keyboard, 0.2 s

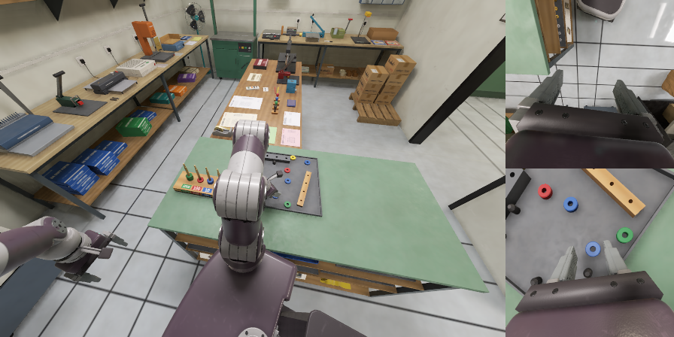R 111 733 467, 48 82 31, 54 0 -84, 51. L -453 590 120, 0 100 0, -32 0 -95, 94. Base. Head -65 50. Camera 803, 0 77 64, 100 0 0

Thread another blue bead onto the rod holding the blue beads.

R> d8 f12 w1 e1
